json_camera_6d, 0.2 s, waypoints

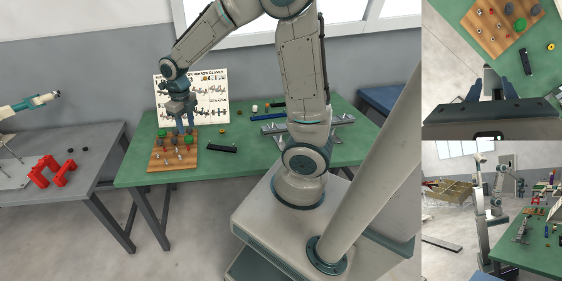R -90 -49 729, 9 77 63, 57 -56 60, 44. Base. Camera 1451, -9 -77 -63
{"arm": {"position": [-0.090, -0.049, 0.729], "rotation": [-0.813, -0.304, 0.497, 0.575, -0.556, 0.601], "gripper": 0.044}, "base": [0.000, 0.000, 0.000]}

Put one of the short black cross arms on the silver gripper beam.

{"arm": {"position": [-0.062, -0.053, 0.780], "rotation": [-0.856, -0.265, 0.444, 0.509, -0.581, 0.634], "gripper": 0.044}, "base": [0.000, 0.000, 0.000]}
